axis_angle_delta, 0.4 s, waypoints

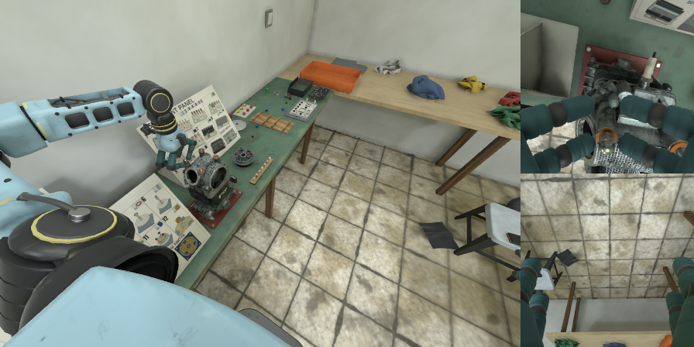R 419 -340 1137, 34 0 -94, 0 100 0, 112, tips 19 -66 131, 19 66 131, -19 66 131, -19 -66 131. L 356 482 1021, 0 0 -100, 98 22 0, 18, tips 19 17 109, 19 -17 109, -19 -18 109, -19 17 109. Base. Head 31 49. Camera 119 41 1466, 56 34 -75, 52 -85 0

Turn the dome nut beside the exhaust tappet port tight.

right position: 0.0 0.0 0.0; thumb: 0.0 0.0 0.0; index: 0.0 0.0 0.0; middle: 0.0 0.0 0.0; ring: 0.0 0.0 0.0
left position: -1.0 -0.5 0.1; rotation: 0.00 0.00 1.00 33.7; gripper: 1.8; thumb: 0.0 -0.1 0.0; index: 0.0 0.1 0.0; middle: 0.0 0.1 0.0; ring: 0.0 0.0 0.0
